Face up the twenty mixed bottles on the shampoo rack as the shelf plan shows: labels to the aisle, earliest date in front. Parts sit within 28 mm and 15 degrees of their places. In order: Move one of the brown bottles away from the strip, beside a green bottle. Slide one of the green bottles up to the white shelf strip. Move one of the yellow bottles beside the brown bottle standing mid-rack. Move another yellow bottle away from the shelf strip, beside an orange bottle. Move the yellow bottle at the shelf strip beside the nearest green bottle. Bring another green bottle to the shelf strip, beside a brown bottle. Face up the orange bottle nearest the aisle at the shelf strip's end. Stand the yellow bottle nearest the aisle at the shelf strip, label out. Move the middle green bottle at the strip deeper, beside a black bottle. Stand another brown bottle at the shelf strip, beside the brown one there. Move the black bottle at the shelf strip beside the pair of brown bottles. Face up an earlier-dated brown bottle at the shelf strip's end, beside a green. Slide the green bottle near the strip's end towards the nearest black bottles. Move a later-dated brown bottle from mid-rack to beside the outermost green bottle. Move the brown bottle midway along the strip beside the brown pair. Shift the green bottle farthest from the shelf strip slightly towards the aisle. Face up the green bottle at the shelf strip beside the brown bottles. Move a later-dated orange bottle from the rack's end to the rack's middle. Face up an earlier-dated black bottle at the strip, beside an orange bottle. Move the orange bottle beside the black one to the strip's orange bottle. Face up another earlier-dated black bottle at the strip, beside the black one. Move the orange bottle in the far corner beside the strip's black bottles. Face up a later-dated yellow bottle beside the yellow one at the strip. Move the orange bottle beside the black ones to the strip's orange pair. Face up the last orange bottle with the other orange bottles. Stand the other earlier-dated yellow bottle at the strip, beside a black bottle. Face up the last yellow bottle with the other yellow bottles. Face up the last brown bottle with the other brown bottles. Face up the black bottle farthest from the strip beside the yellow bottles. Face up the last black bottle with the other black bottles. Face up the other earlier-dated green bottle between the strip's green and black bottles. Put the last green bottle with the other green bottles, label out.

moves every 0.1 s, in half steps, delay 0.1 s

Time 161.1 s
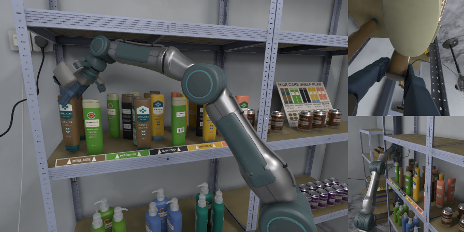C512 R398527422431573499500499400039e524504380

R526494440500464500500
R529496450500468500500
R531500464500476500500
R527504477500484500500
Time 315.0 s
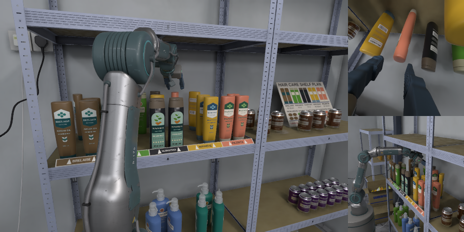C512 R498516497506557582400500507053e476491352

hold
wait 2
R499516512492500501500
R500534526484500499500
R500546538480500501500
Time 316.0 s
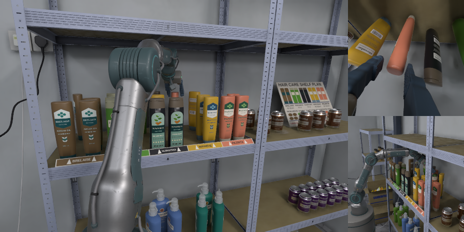C512 R498528507505571570400501507053e478498369

R507512510494500500500
R504506504
hold
hold
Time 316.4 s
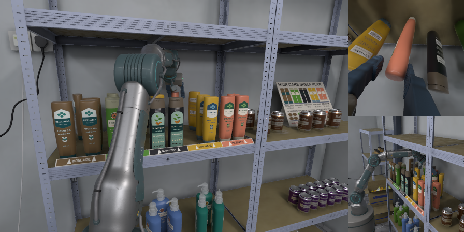C512 R499531509505573568400501507053e479499372

R498496498500500500460
R498496498500500500460
R498496496500500500460
R498496496500500500460
R500496496500500500490
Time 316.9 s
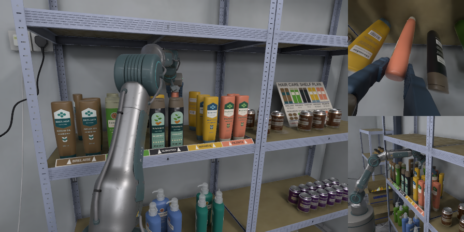C512 R499531509505573568400500507039e479500373

R500496496500500500490
R498494496500500500490
R498482496
R498470496
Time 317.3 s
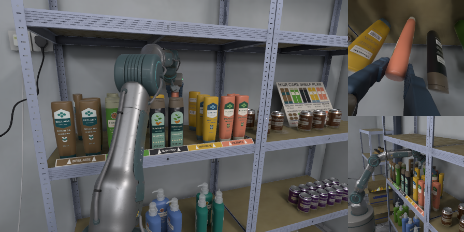C512 R499530509505573568400500507039e479500373

R500472496
R500484496
hold
R498494496
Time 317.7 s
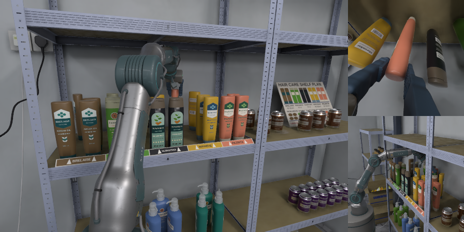C512 R500527509505573568400500507039e479500374

hold
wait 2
R517496485500502500500
R540496469500506500500
R565494457500510500500
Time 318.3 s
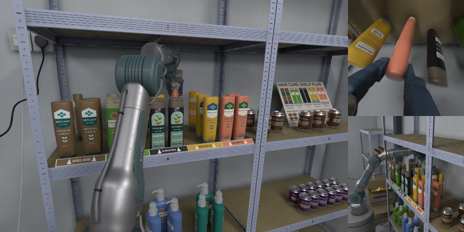C512 R502527507505573568400500508039e480499371

R578494453500512498500
R586496460500512498500
R587496471500512500500
R582496484500512500500
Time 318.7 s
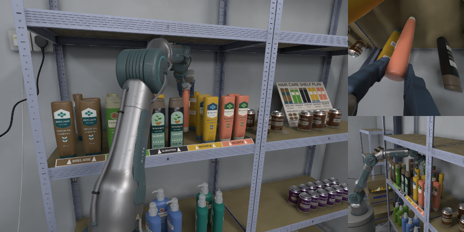C512 R519527499511573567401500516039e484497367

R578496492500514498500
R576496495500518498500
R573494496500522498500
R564494500501528498500
